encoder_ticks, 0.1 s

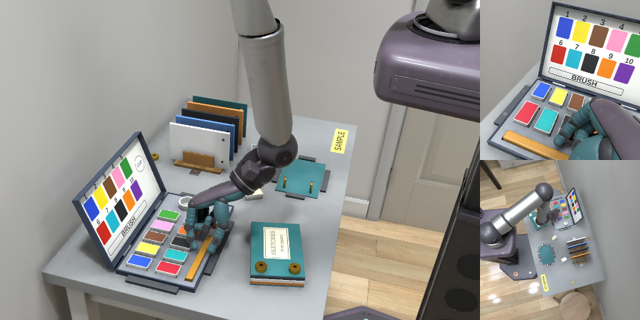R joints -33 88 0 103 -9 -56 39, 384 281 28, -10 45 -89, 98 19 -1, 9, tips 16 29 125, 15 63 126, 7 44 69, -10 41 61, -22 40 56. Torso joints 903. Base. Camera 27 931 705, 34 -77 -54, -90 -43 4
1671,3052,2043,3225,1948,1410,2497,9,16,29,125,15,63,126,7,44,69,-10,41,61,-22,40,56,903,0,0,2048

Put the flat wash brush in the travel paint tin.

1673,3029,2044,3246,1947,1411,2497,8,16,30,125,15,63,126,7,43,73,-10,41,63,-21,39,59,903,0,0,2048
